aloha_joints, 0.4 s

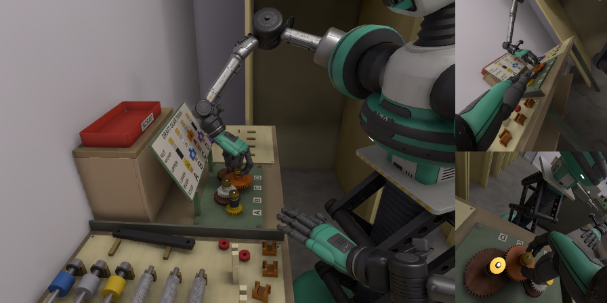R joints -55 140 30 92 -31 72 46, 410 -238 76, 1 1 -100, -85 53 -1, 29, tips 18 25 124, 24 69 125, 6 69 125, -10 42 56, -22 41 51. L joints -1 78 -33 131 125 -18 -80, 320 109 52, 16 -44 -88, -31 83 -47, 29, tips 55 -104 74, 26 -141 100, 5 -153 102, -18 -145 97, -40 -122 85. Torso joints 237. Base. Camera 575 507 547, -16 -87 -47, -98 20 -3
[-0.009, 1.368, -0.573, 2.284, 2.185, -0.311, -1.395, 0.30, 0.055, -0.104, 0.074, 0.026, -0.141, 0.100, 0.005, -0.153, 0.102, -0.018, -0.145, 0.097, -0.040, -0.122, 0.085, -0.968, 2.440, 0.531, 1.608, -0.538, 1.252, 0.810, 0.30, 0.018, 0.025, 0.124, 0.024, 0.069, 0.125, 0.006, 0.069, 0.125, -0.010, 0.042, 0.056, -0.022, 0.041, 0.051, 0.237, 0.000, 0.000, 0.000]

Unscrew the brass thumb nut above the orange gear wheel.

[-0.014, 1.373, -0.565, 2.286, 2.195, -0.311, -1.402, 0.30, 0.056, -0.104, 0.074, 0.027, -0.143, 0.098, 0.005, -0.153, 0.102, -0.018, -0.145, 0.097, -0.040, -0.122, 0.085, -0.733, 2.179, 0.315, 1.866, -0.436, 0.771, 1.384, 0.32, 0.016, 0.023, 0.124, 0.024, 0.069, 0.125, 0.007, 0.069, 0.125, -0.010, 0.041, 0.060, -0.022, 0.040, 0.055, 0.236, 0.000, 0.000, 0.000]
